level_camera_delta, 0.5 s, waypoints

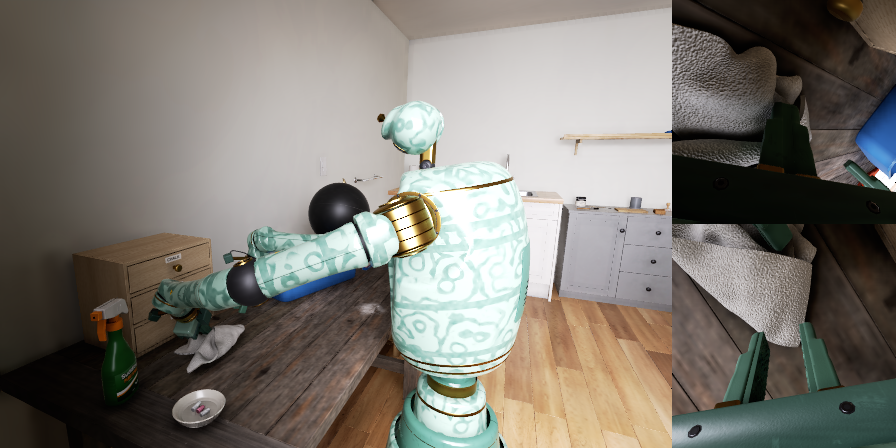R -287 458 1037, -32 92 -22, -69 -7 72, 27. L -370 502 976, 11 75 65, 11 -66 74, 0. Base. Camera 539, 0 19 98, 100 0 0

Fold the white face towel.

R488545486500500501493 L501500500500501500502 B500500500
